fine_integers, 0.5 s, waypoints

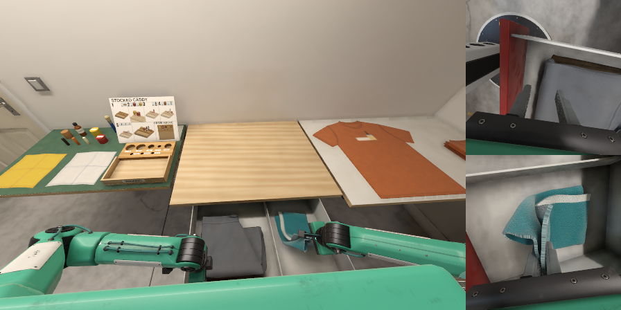R 330 -357 131, 25 1 -97, 97 1 25, 9. L 239 99 146, -8 -5 -100, 100 0 -8, 42. Base. Camera 134 -6 879, 70 -4 -71, -6 -100 0
32989,-35678,13091,20777,21043,2657,904,23903,9855,14555,-21990,-22048,1419,4227,0,0,0

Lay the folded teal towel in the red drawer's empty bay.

28124,-35776,7262,21175,21441,1873,644,23906,9853,14567,-21996,-22052,1426,4227,10,4,-2
